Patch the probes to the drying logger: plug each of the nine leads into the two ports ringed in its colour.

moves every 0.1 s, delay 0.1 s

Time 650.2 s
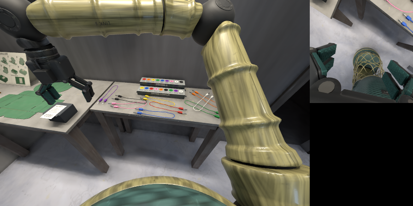C540 R424563324500600499599500512112e542508347 E493541

hold
R500499500
R500496500e500496500
R500492500e500492500
R500488499e500488500
R500485499e500485500
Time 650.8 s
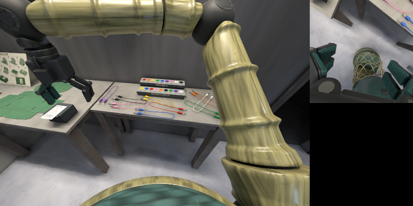C540 R424563324500600499599500512112e542508347 E493541

R500481500e500481500
R500478500e500479500
R500475500e500478499
R500476500e500479499
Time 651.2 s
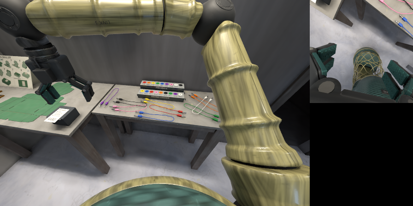C540 R424562324500600499599500512112e542508347 E493541

R500478500e500479499
R500480500e500479500
R500480499e500480500
R500481499e500481500
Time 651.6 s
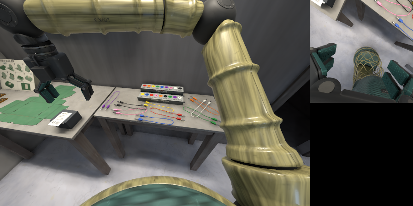C540 R424561324500600499599500512112e542507346 E493541

R500481500e500481500
R500481500e500480500
R500480500e500480500
R500480500e500480500
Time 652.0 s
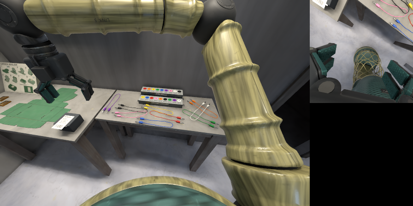C540 R424561324500600499599500512112e542507346 E493541

R499480500e499480500
R499479499e499480500
R500480499e500480500
R500480500e500480500
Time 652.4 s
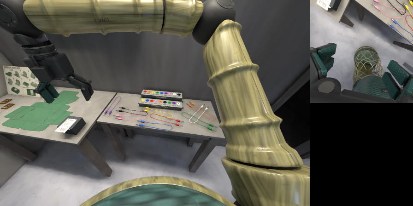C540 R424561324500600499599500512112e542507346 E493541

R500480500e500480500
R500481500e500480500
R500482500e500481501
R500479500e500480500
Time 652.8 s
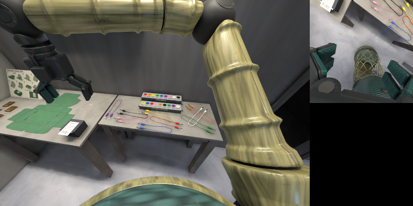C540 R424561324500600499599500512112e542507346 E493541

R500479500e500480500
R500479499e500480500
R500480499e500480500
R500481500e500480500
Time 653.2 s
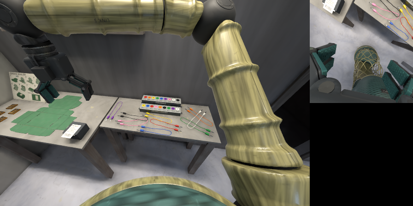C540 R424561324500600499599500512112e542508346 E493541

R500481500e500480500
R500480500e500480500
R500480500e500480500
R500479500e500480500
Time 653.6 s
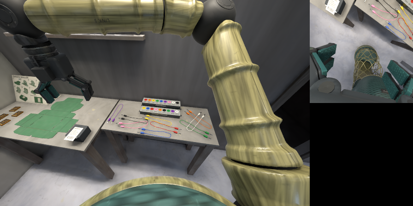C540 R424561324500600499599500512112e542508346 E493541

R500479500e500479500
R500480499e500480500
R500480499e500480500
R500480500e500480500
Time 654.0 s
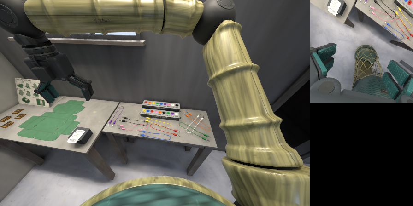C540 R424561324500600499599500512112e542508346 E493541

R499482500e500480501
R499486500e499482502
R500490500e500487501
R500493500e500493500
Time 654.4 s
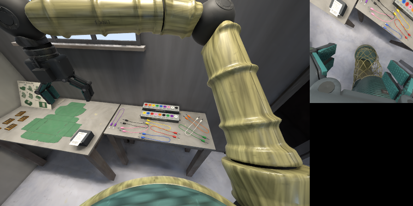C540 R424563324500600499599500512112e542508347 E493541

hold
hold
hold
B503500502
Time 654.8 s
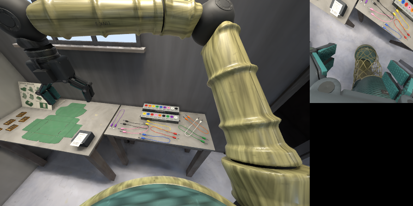C540 R424563324500600499599500512112e542508347 E493541

B513500510
B526500520
R498502505 B538501529
B547502537
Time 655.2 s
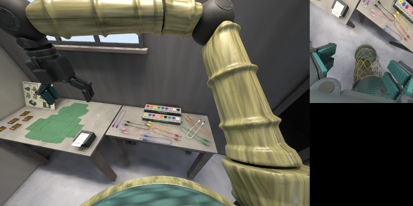C540 R424562324500600500599500512112e541508348 E493541

B552502540
R498499499 B554502540
B552502539
B545502534
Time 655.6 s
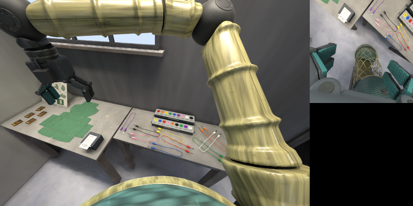C541 R423563324500600499599500512112e542508347 E493541

B535501525
B523500515
R503498495
R503498496
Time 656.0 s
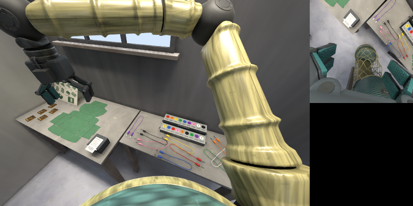C541 R423563323501600499599500512112e542508345 E493541

hold
hold
hold
hold
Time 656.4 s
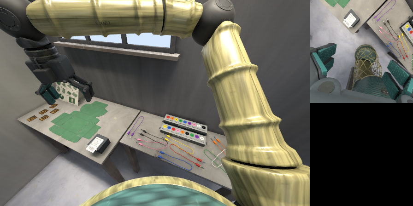C540 R424563324500600499599500512112e542508347 E493541

hold
hold
hold
hold
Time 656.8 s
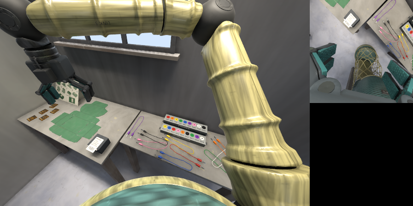C540 R424563324500600499599500512112e542508347 E493541

E497502
E479512
E451529
E425544
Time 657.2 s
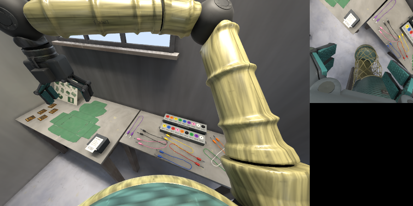C541 R422563322500600499599500514112e539508348 E492541

E416549
E429542
hold
hold
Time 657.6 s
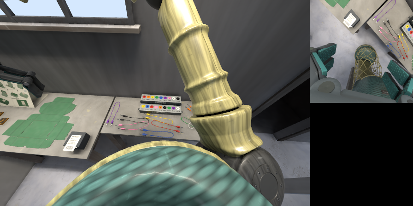C552 R396559295501600499590500545112e499504356 E473552

hold
hold
hold
hold
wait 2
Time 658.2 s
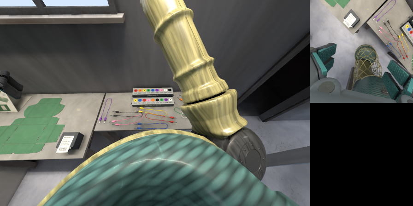C554 R391558288501600500586500551112e491503356 E470554

R499501502500501500500
R499503506501503501500
R498506511501505502500
R497508515501507503500e507505508
R496511521501510505500e509507510
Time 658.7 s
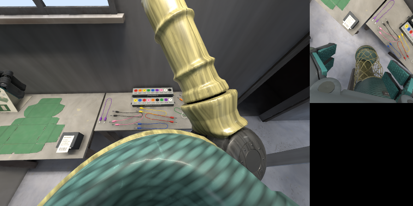C554 R391559291499600500588501547112e492503357 E470554

R496513526502512506500e513507512
R497516530502514506500e515508513
R497519534502516507500e517509514
R497520539502518508500e520511516
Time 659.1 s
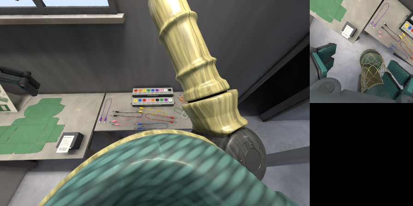C554 R389565301492600504595507531112e497507362 E470554

R498523542502519509500e522512517
R500526545501520510500e525514518
R502527548501521510500e527515518
R505529549501522511500e529516518
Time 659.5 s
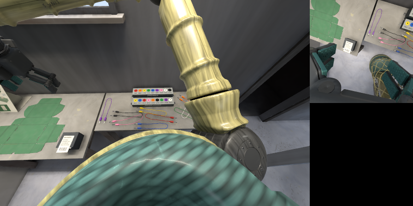C554 R388575320481598510598519503112e506512370 E470554

R507532550500522512500
R510534550499522512500
R514536550498522513500
R517537547497522514500
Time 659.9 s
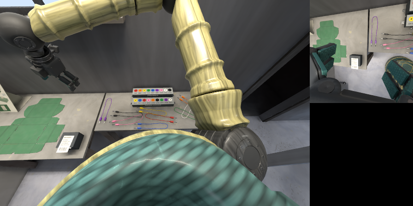C554 R391589342469593518589535471112e520520377 E470554

R520539544497522514500
R524541542496521514500e540523513
R527542538494519514500e543523511
R530542534493518514500e543524509
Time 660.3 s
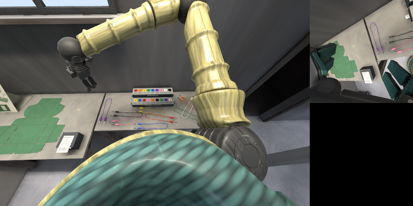C554 R400606361458587525566549443112e536530384 E470554

R532541529492517513500e543525507
R534540524492516513500e544525505
R535539518491514512500e545525503
R537537514491512511500e544523500
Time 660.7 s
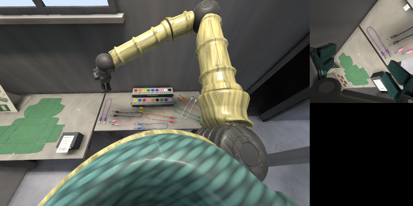C554 R414624374447580528538552423112e555541387 E470554

R538536510491511511500e544522498
R537534505491510510500e542521496
R536532501490509509500e540521494
R536531498490508509500e540520492
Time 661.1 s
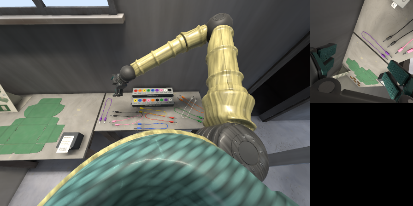C554 R430640379439575527515544412112e574551386 E470554

R535528494490507508500e539517491
R534526491490506507500e536516490
R531524489490505507500e534516489
R529522487490505506500e531516488
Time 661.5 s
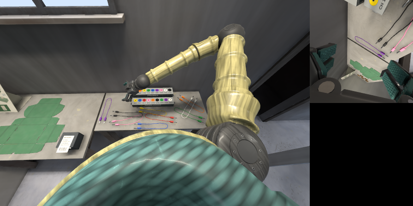C554 R446653377433570523500531405112e591560382 E470554

R528521484491504505500e530514488
R526517484491504505500e525511488
R523515484491503504500e523508489
R520514484492502503500e522510489
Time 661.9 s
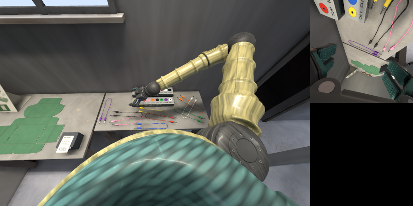C554 R458661370428567518491517402112e604565377 E470554

R518512485493502503500e519507490
R516510486494502503500e515506491
R513507488495502502500e514505492
R510506490495501501500e509503494
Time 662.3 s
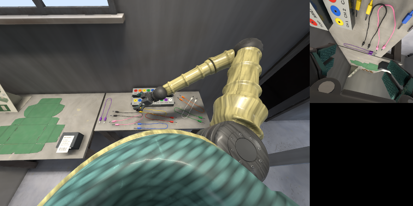C554 R466667364425565514487506401112e613569372 E470554

R507504493497501501500e507501496
R504502495498500501500e504501497
R502502496
hold
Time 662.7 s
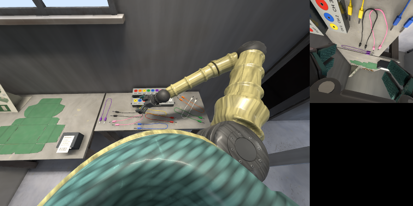C554 R470669361424564512485501401112e616571370 E470554

hold
hold
hold
R503509508500501501460
R507518517500501501460
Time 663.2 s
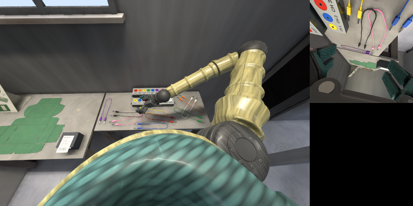C554 R470669360424564511486500401112e616571370 E470554

R509524523500501501460
R509527525500501501460
R509529525500501501478
R509528523
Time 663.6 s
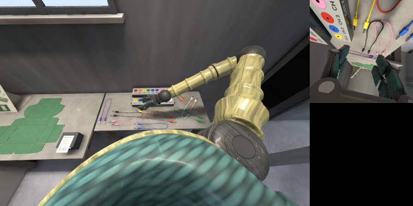C554 R473679369423563512484500401057e618576369 E470554

R508525519501501501500
R506520514
R503511507500500501500
R501502502
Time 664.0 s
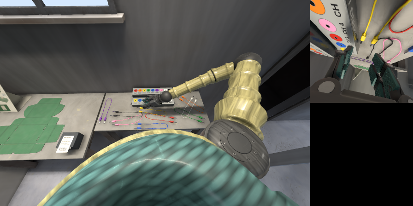C554 R477690378423562513483500401050e620584367 E470554

R500499500
hold
hold
hold
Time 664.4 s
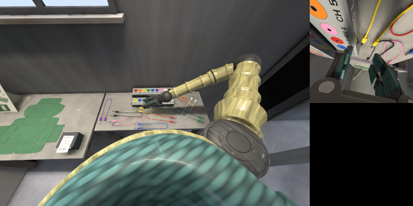C554 R477690379422562513484500401050e620585367 E470554

hold
R498499499
hold
hold
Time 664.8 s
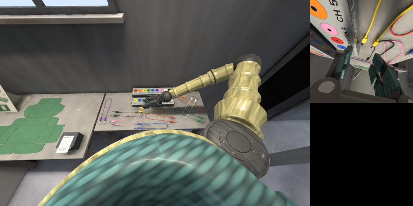C554 R477690379422562513484500401050e620585367 E470554

R500500500
hold
R500500500500500500464
hold
hold
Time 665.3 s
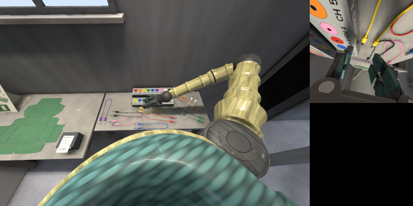C554 R477690379422562513484500401044e620585367 E470554

hold
hold
hold
R502505498500501500500
R508514495500503500500
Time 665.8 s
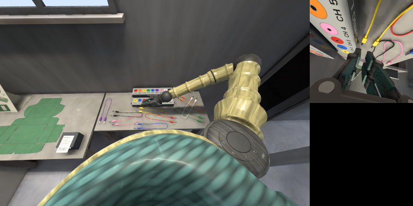C554 R477690379422562513484500401014e620585367 E470554

R510522495500504500500
R506525497
R501525499
R498520500
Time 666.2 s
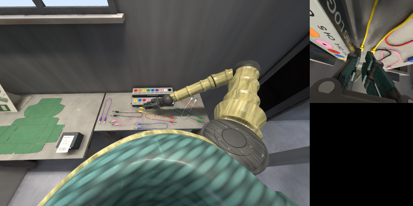C554 R480699377423562516480499402014e622593364 E470554

R499513500
R500506499
R500502499
hold
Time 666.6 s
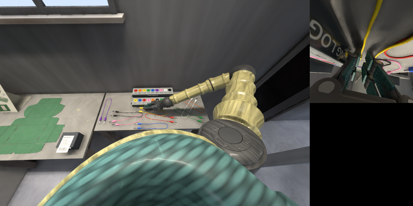C554 R480705377423561516480499402014e622598364 E470554

hold
R500500499500500500486
hold
hold
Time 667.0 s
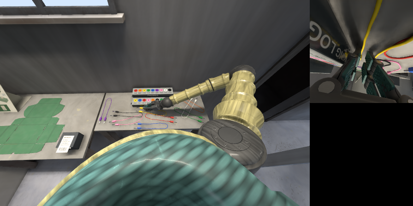C554 R480705377423561516480499402014e622599364 E470554

hold
R500499499
R504498494
R511498489
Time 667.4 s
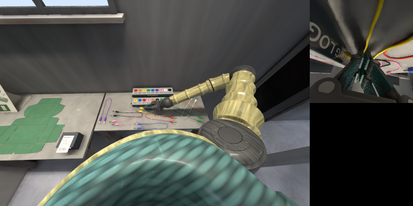C554 R480705377423561516480499402003e622599364 E470554

R519498488
R522499491
R515501495
R505501498500499500515
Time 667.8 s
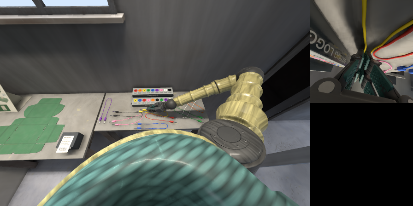C554 R488705373423561516479499402003e628597359 E470554

R500501500
hold
hold
R498499499
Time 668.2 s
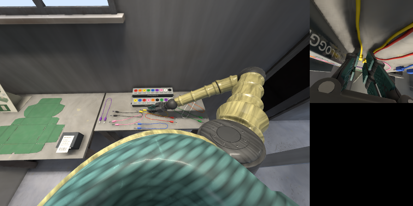C554 R489705373423561515480499402018e630597358 E470554

R497490500501501501500
R494479501501502503500
R487473503501503505500
R481472504502503507540
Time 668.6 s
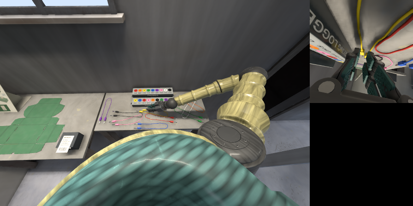C554 R487699373421559518478500402018e631596357 E470554

R479478505502502507540
R483485505501502505539
R490492502
R496497500
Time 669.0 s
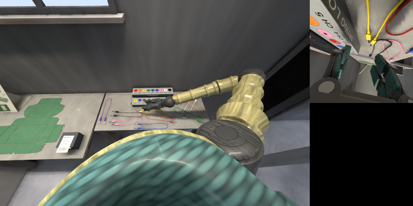C554 R479691375417552521475500403060e631599356 E470554

hold
hold
hold
hold
R496506500500496497464
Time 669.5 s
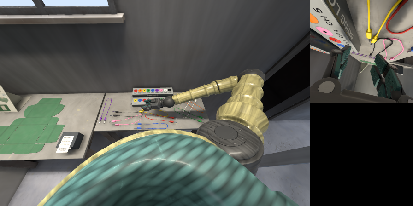C554 R479691375417552521475500403060e630599356 E470554

R492512500499492494500e483489518
R492515500499491492500e477485522
R493516499499490492500e473480525
R495515500500490492500e469475527
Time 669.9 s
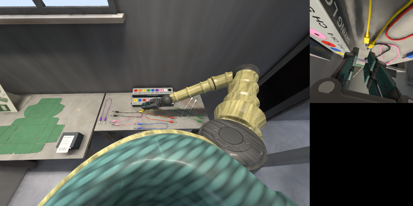C554 R476696375420559512486500401024e624596362 E470554

R496516499499490492500e465472528
R498517500499490491500e460470528
R499515500499491492500e463472524
R499511500500494494500e469479518
